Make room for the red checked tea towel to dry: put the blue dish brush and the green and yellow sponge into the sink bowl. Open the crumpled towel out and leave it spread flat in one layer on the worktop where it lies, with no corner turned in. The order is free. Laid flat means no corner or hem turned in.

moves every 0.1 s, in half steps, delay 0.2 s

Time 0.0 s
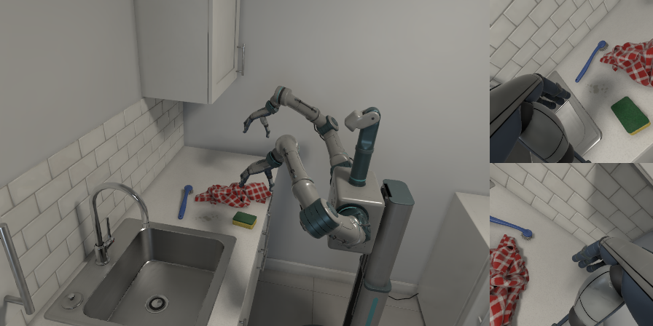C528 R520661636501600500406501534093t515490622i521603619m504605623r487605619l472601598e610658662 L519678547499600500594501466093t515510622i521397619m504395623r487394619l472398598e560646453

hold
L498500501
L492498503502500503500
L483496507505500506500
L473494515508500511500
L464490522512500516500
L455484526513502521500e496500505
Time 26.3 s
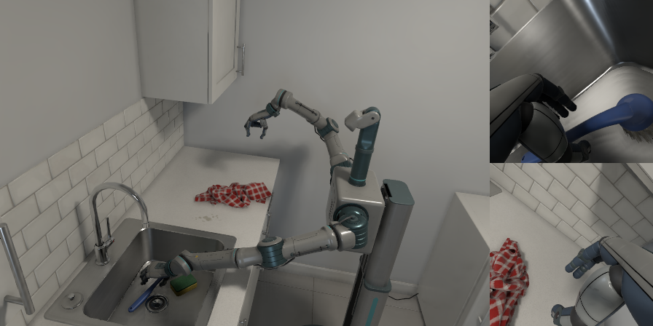C528 R519664635496600501404496527049t515516622i524580623m506580623r491531578l482532570e612662664 L423777510477597507593524473045t515483622i521422623m504423623r487422619l473420607e533703480

R489534496502468523500 L511408502
R489536496501470522500 L512398503
R490538497498470521500 L514396505e512434466
R489536498498468521500 L514398505e515446469
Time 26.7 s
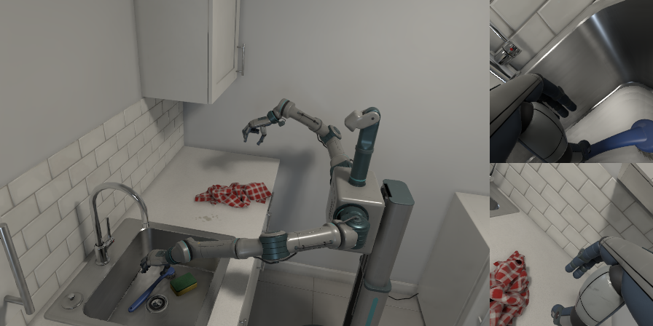C528 R516672634478598501403478501049t515516622i524580623m506580623r491531578l482532570e617673667 L424759510476597507593525473045t515483622i521422623m504423623r487422619l473420607e533690473

R489536498498468521500 L512396506e517448475
R489536498495470521500 L517398510500502497500e518456477
R489538498493468520500 L527402513505504496500
R488540497493468520500 L544414522510504493500
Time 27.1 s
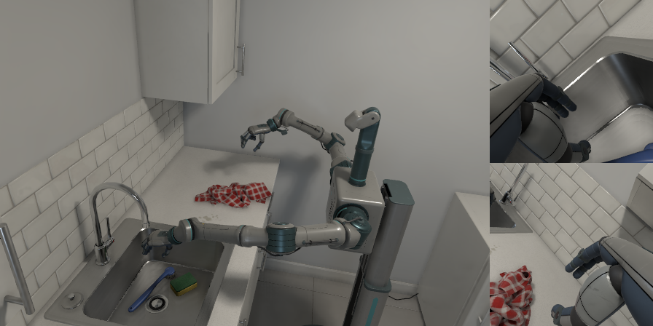C528 R513680633463593492410463479049t515516622i524580623m506580623r491531578l482532570e624683669 L427736512476597507593525473045t515483622i521422623m504423623r487422619l473420607e537676466

R485540496493468520500 L559428533514506489500
R485542496491468519500 L572450541519508486500
R482548496490468520500 L580466545523510483500
R477556492489468518500 L583478548524510482500
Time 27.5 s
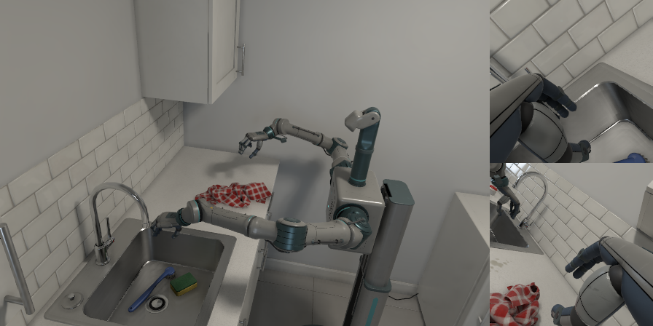C528 R510688631454585476424448461049t515516622i524580623m506580623r491531578l482532570e629689668 L437718518482597516593522472045t515483622i521422623m504422623r487422619l473420607e542668460

R474562489490470517500 L586484549525508479500e524502465
R473566483491476514500 L586486549525508479500e522508466
R472568479493482510500 L586486549526508481500e520508470
R475560479495490506500 L586486549526508481500e521502475
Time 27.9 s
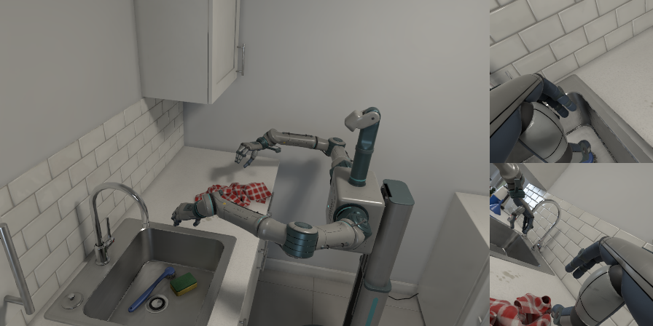C528 R505701629451576458441435451049t515516622i524580623m506580623r491531578l482532570e627689669 L456713529496594534594515469045t515483622i521422623m504422623r487422619l473420607e548665452

R480546483 L584484550523506481500e519502479
R489526488 L586484549523506481500e516506481
L586484549525506479500e516508481
L586486549525506479500e513510483
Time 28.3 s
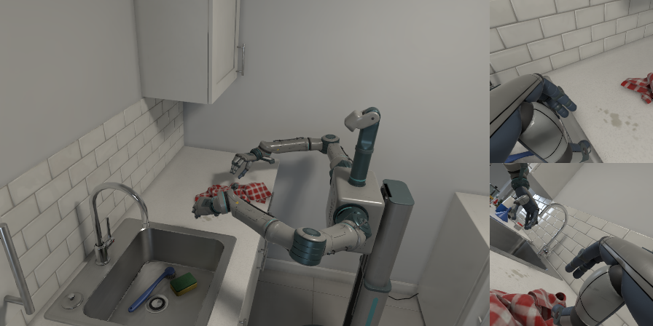C528 R500712625451573453447432450049t515516622i524580623m506580623r491531578l482532570e619685669 L473709540509587549594509467045t515483622i521422623m504422623r487422619l473420607e553666446

L578488545521504482500
L563490538519504486500
L546492528514502489500
L525496514
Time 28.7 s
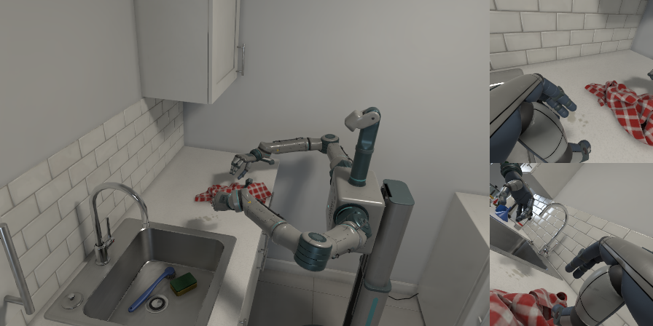C528 R500713624451573453447432450049t515516622i524580623m506580623r491531578l482532570e619685669 L494705552523574564593502464045t515483622i521422623m504422623r487422619l473420607e556667442

hold
hold
hold
hold
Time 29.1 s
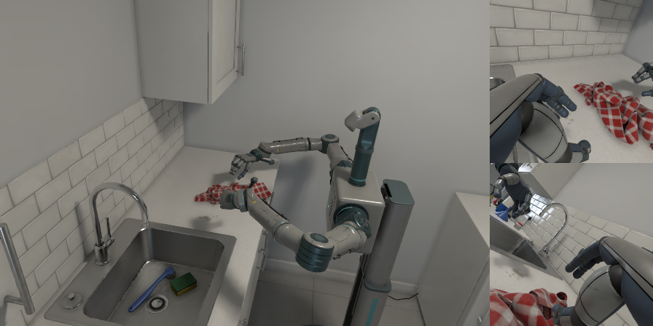C528 R500713624451573453447432450049t515516622i524580623m506580623r491531578l482532570e619685669 L499704555526570567593500464045t515483622i521422623m504422623r487422619l473420607e557667441

R489508496500486500500
R476516488500472500500
R465526483502466499500
R463532477500468500500
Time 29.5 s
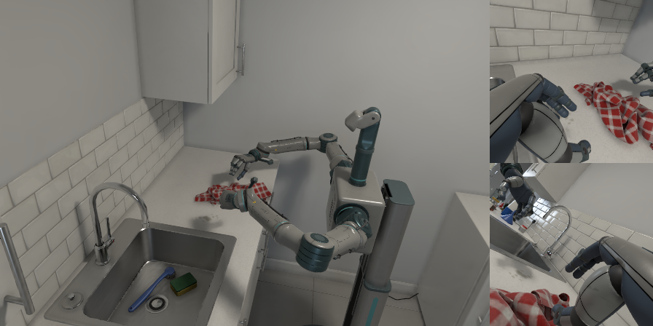C528 R499714623454573449451432446049t515516622i524580623m506580623r491531578l482532570e616684669 L499704555526570567593500464045t515483622i521422623m504422623r487422619l473420607e557667441

R471528477500476500500
R481522481500486500500
R488518484
R491520484500498500500
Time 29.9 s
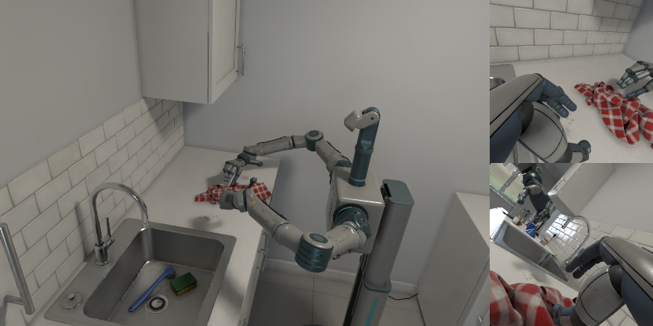C528 R492720619466573441463432437049t515516622i524580623m506580623r491531578l482532570e598679665 L498704555526570567593500464045t515483622i521422623m504422623r487422619l473420607e557667441

R491520484
R491518487
R494512492
hold
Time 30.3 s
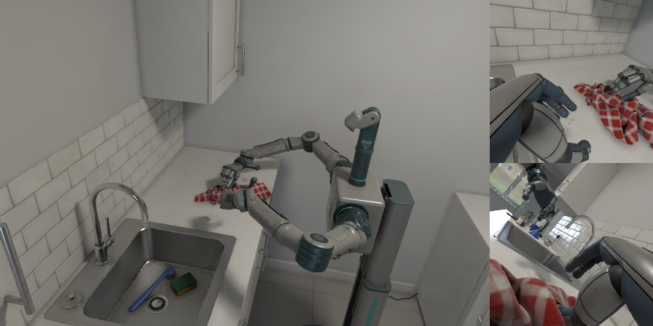C528 R490724615467573440464432436049t515516622i524580623m506580623r491531578l482532570e593680663 L498704555526570567593500464045t515483622i521422623m504422623r487422619l473420607e557667441

hold
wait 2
Rt500501500m500498500
R499502496502502499500t500505500i500496500m500494500
R497504490506502498500
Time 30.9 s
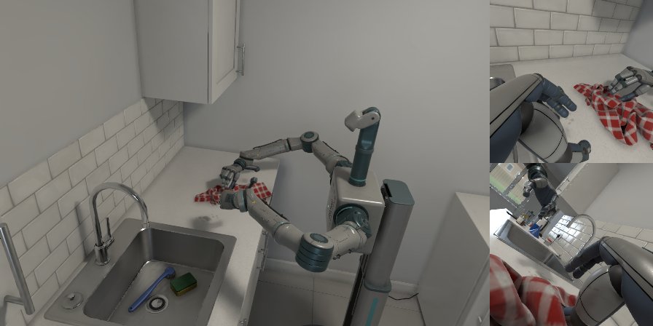C528 R490725614467573440464432436049t515516622i524580623m506580623r491531578l482532570e592681663 L498704555526570567593500464045t515483622i521422623m504422623r487422619l473420607e557667441

R496506488508502497500i500496500m500496500
R493506488506504495500i500496500 L500500500
R493506488506504495500t500502499m500497499
R494504489506502498500t500510497i500494499m500493498r500499497l501500498
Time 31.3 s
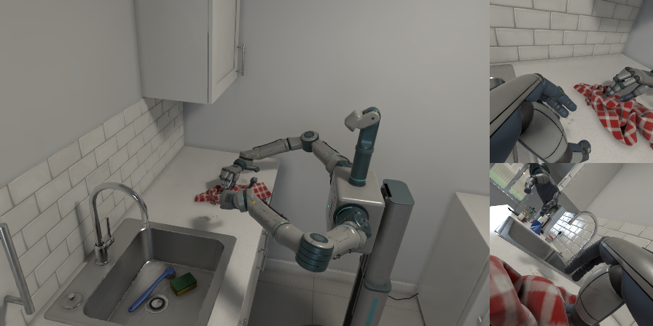C528 R489726613467575443463434435041t515520622i524577623m506574623r491531578l482532570e592680663 L498704555526570567593500464045t515483622i521422623m504422623r487422619l473420607e557667441

R498504494504502499500t500501500i500499500m500500499r500500499l501500501
R500502497m500502501
hold
Rl500501501
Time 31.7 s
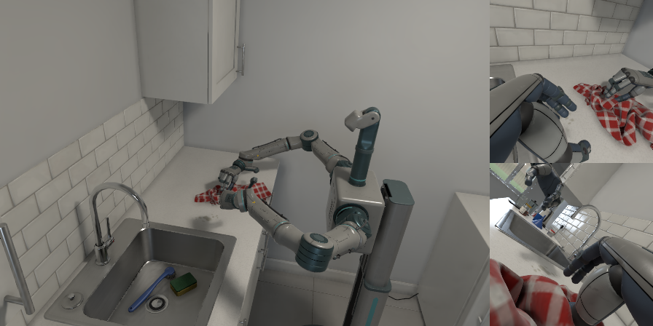C528 R488727611468579447459438433029t515526621i523571623m506569622r491531577l482532569e591678662 L498704555526570567593500464045t515483622i521422623m504422623r487422619l473420607e557667441

hold
hold
R499492498496500501500
R499486496492500503500
R500482493492500506500
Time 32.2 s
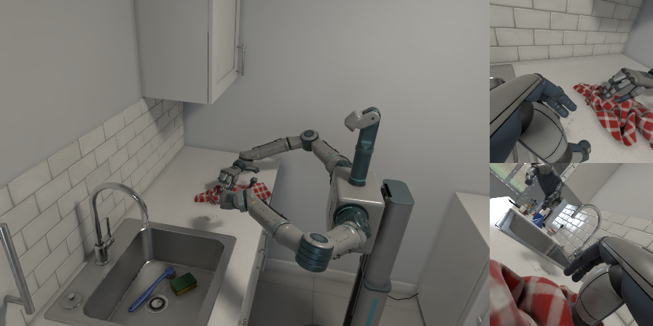C528 R488727611468578447459438433036t515522622i524573623m506573623r491531578l481532570e591678662 L498704555526570567593500464045t515483622i521422623m504422623r487422619l473420607e557667441

R500482493490500507500
R500482493489500506500
R498484494491500504500
hold
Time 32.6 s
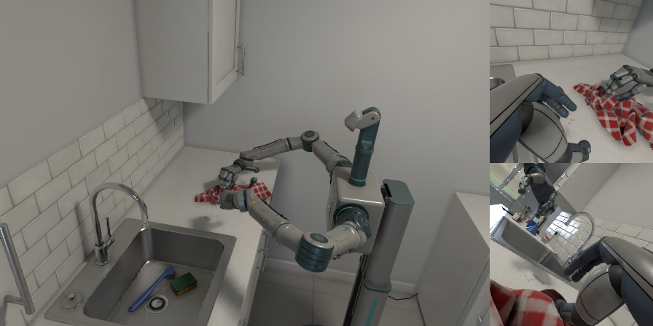C528 R488723609464573442462432438036t515522622i524573623m506573623r491531578l481532570e592679663 L498704555526570567593500464045t515483622i521422623m504422623r487422619l473420607e557667441

hold
R502500499
hold
hold
R499506496
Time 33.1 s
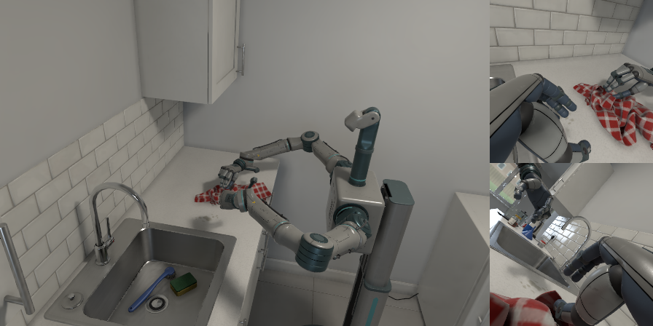C528 R488721608463571440463430440036t515522622i524573623m506573623r491531578l481532571e592680663 L498704555526570567593500464045t515483622i521422623m504422623r487422619l473420607e557667441

R501512492
R503516488
R502516489
R500512490
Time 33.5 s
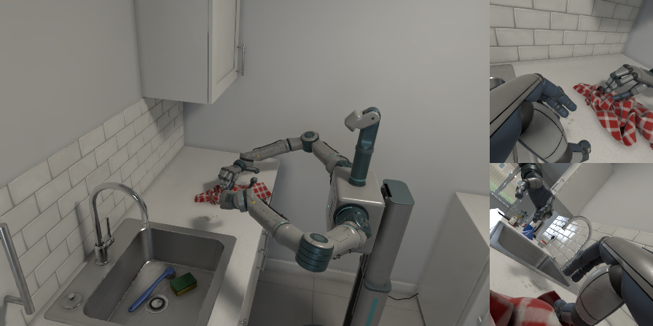C528 R488722608463571440463430440036t515522622i524573623m506573623r491531578l481532571e592680663 L498704555526570567593500464045t515483622i521422623m504422623r487422619l473420607e557667441

R501506494
R500502497
R500502500
hold
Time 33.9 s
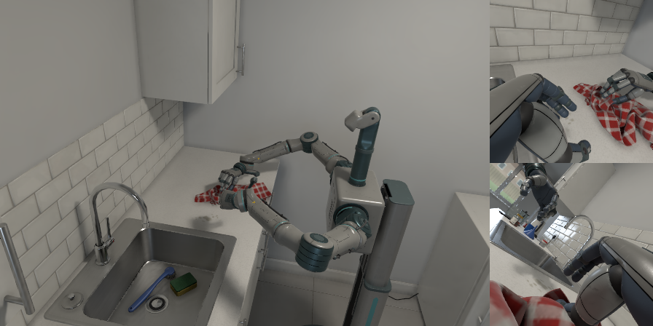C528 R488725605463571440463430440036t515522622i524573623m506573623r491531578l481532571e591681663 L498704555526570567593500464045t515483622i521422623m504422623r487422619l473420607e557667441

hold
R500504500t500506500i500494500m500494500
R499508498
R499508498i500493500m500494500
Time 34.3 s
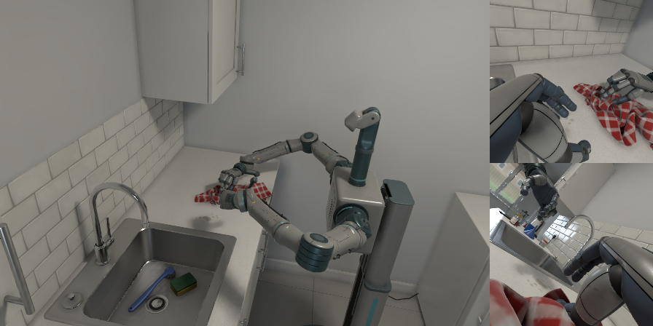C528 R488725605463571440463430440036t515522622i524573623m506573623r491531578l481532570e591681663 L498704555526570567593500464045t515483622i521422623m504422623r487422619l473420607e557667441

R500508500t500505500i500493500m500494500
R502508503t500504500i500493500m500494500
R504506505t500504500i500494499m500494500
R501504504t500505500i500495499m500494500
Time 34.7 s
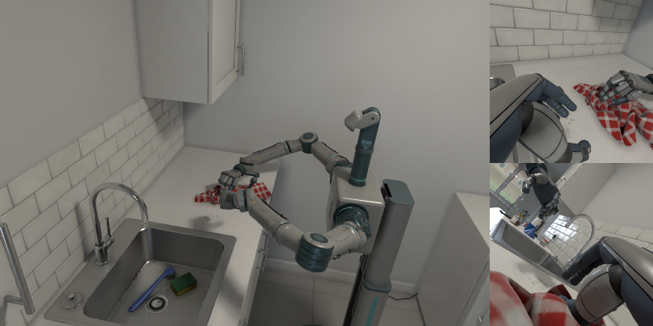C528 R488727605463571440463430440022t515528622i524565623m506566623r491531578l481532571e591682663 L498704555526570567593500464045t515483622i521422623m504422623r487422619l473420607e557667441

R501504504t500505500i500495499m500494500
R502504503t499505500i500495499m500494500
R502504503t499505500i500496499m500494500
Rt500505500i500496499m500494500
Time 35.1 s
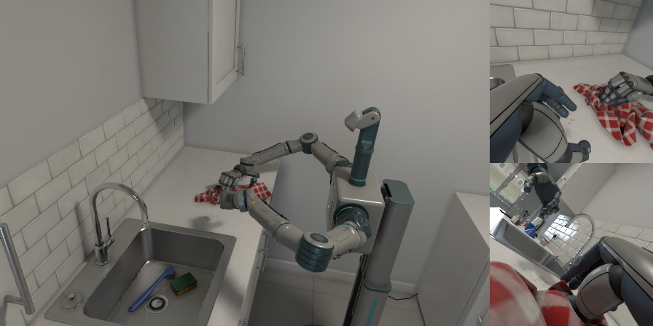C528 R488728606463571440463430440009t516534622i524558622m506558623r491531578l481532570e591682663 L498704555526570567593500464045t515483622i521422623m504422623r487422619l473420607e557667441

R501502502t500505500i500496499m500493500
Rt500505500i500496499
R500500500t500507500i500496499m500495499
Rt500509499
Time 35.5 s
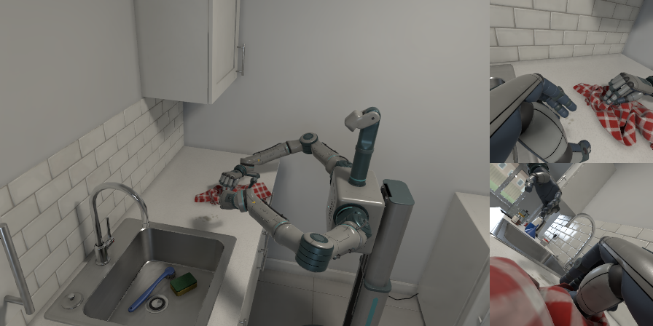C528 R489728606463571440463430440000t515538623i524552621m507552624r491531578l481532570e591683663 L498704555526570567593500464045t515483622i521422623m504422623r487422619l473420607e557667441

Rt501510496i499497499m499493496l501500500
Rt502522490i497492497m497487493r500499496l501499497
Rt504532482i495487494m496481489l502499496
Rt505534481i495487494m496480489r500499496
Ri495488494r500499496l502500496
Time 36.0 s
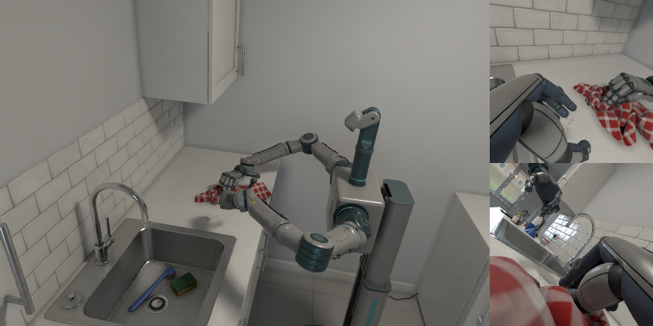C528 R489729606463571440463430440000t515540624i524549620m508552625r491531578l482532570e591683663 L498704555526570567593500464045t515483622i521422623m504422623r487422619l473420607e557667441

Ri494490495m496481489r500499496l502500496
Rr500499496
R500492500r500499496l501499496e500496500 L500492500e500496500
R500478500r500499496l500499496e500482500 L500478500e500480500
R500462500r500499496e500466500 L500462500e500466500
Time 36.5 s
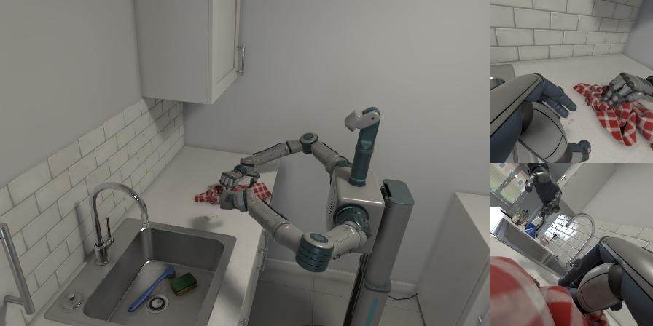C528 R489728606463571440463430440000t515541623i525548619m507551625r491530572l484531563e591683663 L498704555526570567593500464045t515483622i521422623m504422623r487422619l473420607e557667441

R500452500r500499496l500500498e500458500 L500452500e500460500
R500456500r500500496l500501498e500460500 L500456500e500460500
R500460500r500500496e500462500 L500460500e500460500
R500462500e500462500 L500462500e500460500
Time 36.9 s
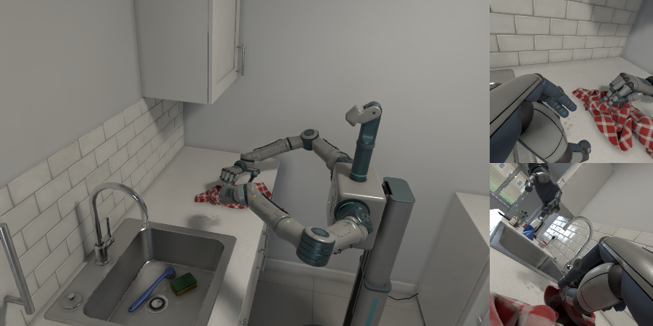C528 R489721606463571440463430440000t515541623i525547619m507551625r492528568l483530559e592676663 L498697555526570567593500464045t515483622i521422623m504422623r487422619l473420607e557661441

R500466500r500500497e497462500 L501466502e500462500
R502480499l501500500e496470498 L503480500e497470500
Le499488498
L497500500
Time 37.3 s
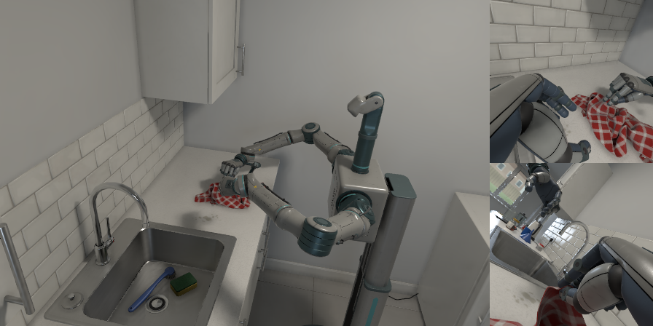C528 R489713606463571440463430440000t515541623i525547619m507551625r492528565l483531557e592667663 L498689555526570567593500464045t515483622i521422623m504422623r487422619l473420607e557652441

hold
R498498501
hold
hold
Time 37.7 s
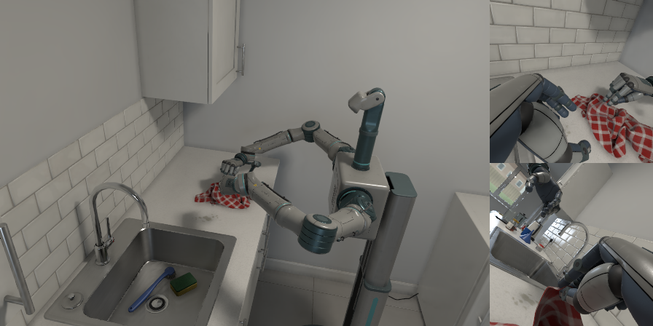C528 R489712606463571440463430440000t515541623i525547619m507551625r492528565l483531556e591666663 L498687555526570567593500464045t515483622i521422623m504422623r487422619l473420607e557651441

hold
R501496502
R504476505500506500500
R510452510500512500500
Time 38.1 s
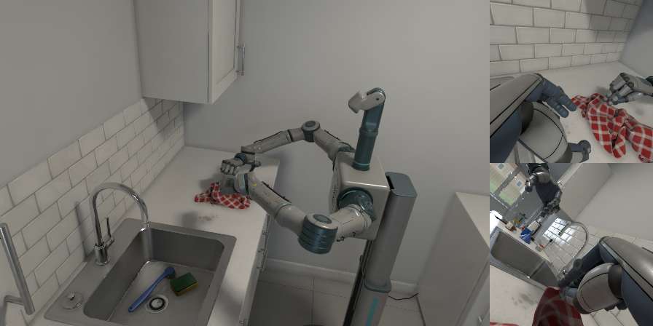C528 R489711606463571440463430440000t515541623i525547619m507551625r492528565l483531556e591666663 L498687555526570567593500464045t515483622i521422623m504422623r487422619l473420607e557651441

R516426515501518502500
R519408519500522500500
R518398521500524500500
R518396521500526500500
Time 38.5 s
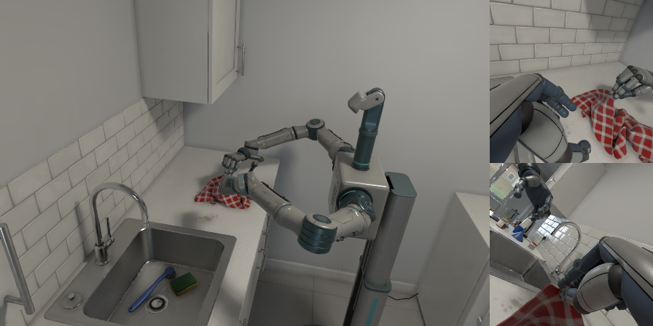C528 R490702609458571443458430443000t515541623i525548619m507550625r492528565l483531556e599663666 L498687555526570567593500464045t515483622i521422623m504422623r487422619l473420607e557651441

R517398520500526500500
R517398520500524500500
R518396521500524500500
R518398521498526501500
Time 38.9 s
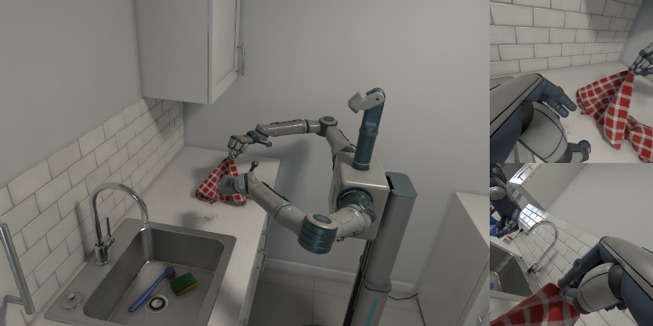C528 R494680614448571453447430452000t515541623i525548619m507550624r492528565l483531556e613660668 L498687555526570567593500464045t515483622i521422623m504422623r487422619l473420607e557651441

R518398524500526503500e526508501
R518400524500524503500e516510501
R517404527498526504500e510506500 L500500500
R519402529496526505500e507500500
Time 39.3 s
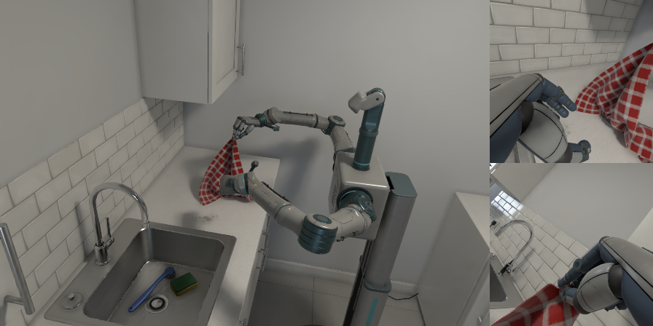C528 R497657619440570463440429463000t515541623i525548619m507550624r492528565l483531556e621660668 L498687555526570567593500464045t515483622i521422623m504422623r487422619l473420607e557651441

R519404529496526505500e503498500
R519404529498524507500e497492500
R517410530499524508500e496486498
R517408530497524510500e493484498
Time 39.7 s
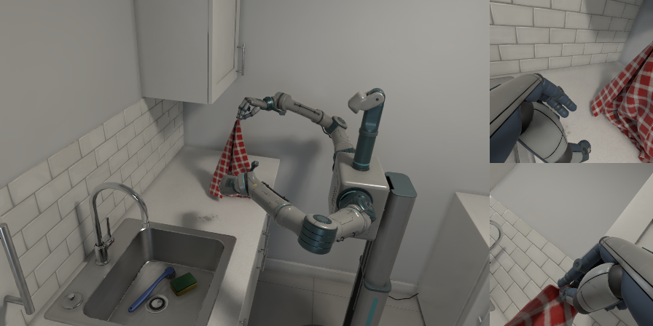C528 R501635625431568474437426476000t515541623i525548619m507550624r492528565l483531556e622660668 L498687555526570567593500464045t515483622i521422623m504422623r487422619l473420607e557651441

R520408530497524512500
R518412531498524511500
R518410531498524511500
R517412530499524513500e487470492
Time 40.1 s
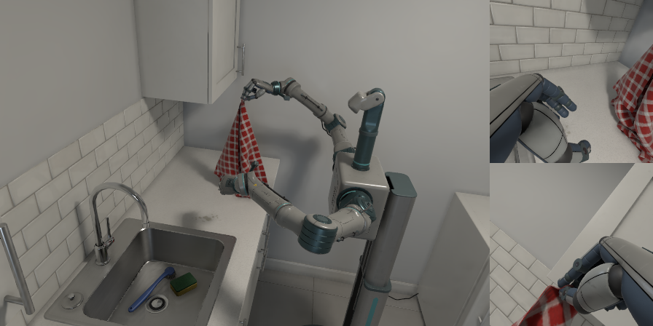C528 R504616632423562486439422489000t516541623i525548619m507549624r492528565l483531556e621657668 L498687555526570567593500464045t515483622i521422623m504422623r487422619l473420607e557651441

R517414530499524513500e485476493
R518414531499522513500e486470491
R518414531501522512500e484468489
R517420530501522512500e483466487
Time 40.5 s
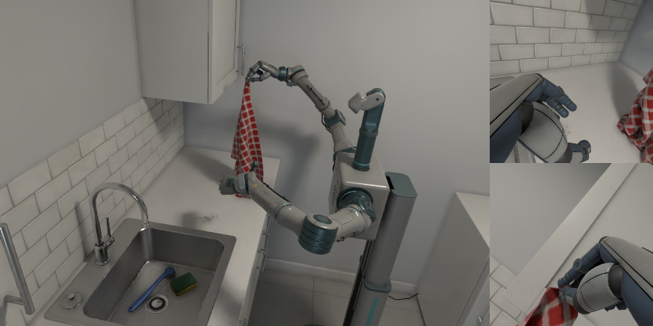C528 R508596640417555500445417500000t516541623i525548619m507549624r492528565l483531556e619650666 L498687555526570567593500464045t515483622i521422623m504422623r487422619l473420607e557651441

R512434523503520510500
R510444517502516509500
R509450516500514507500
R509454518502512506500
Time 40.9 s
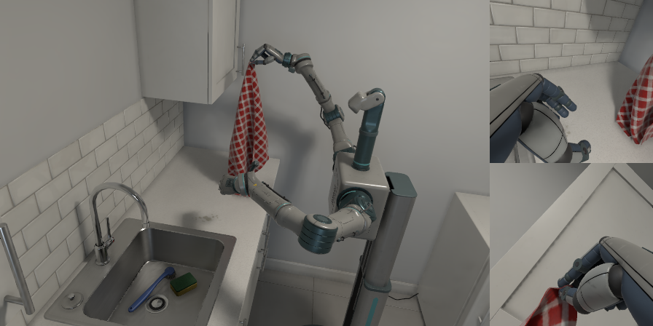C528 R511578647413548514453412507000t516541623i525548619m507549624r492528565l483531556e615643663 L498687555526570567593500464045t515483622i521422623m504422623r487422619l473420607e557651441

R509456516503512508500
R507462512502510506500e488486491
R504476509501506504500e489494496
hold
